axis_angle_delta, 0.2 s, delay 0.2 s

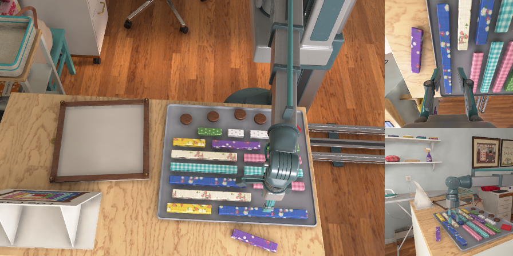R 135 780 87, 0 0 -100, -1 -100 0, 37. Camera 373 1256 1220, -1 -54 -84, -100 -3 3

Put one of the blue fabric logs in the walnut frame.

position: -0.2 0.6 -4.9
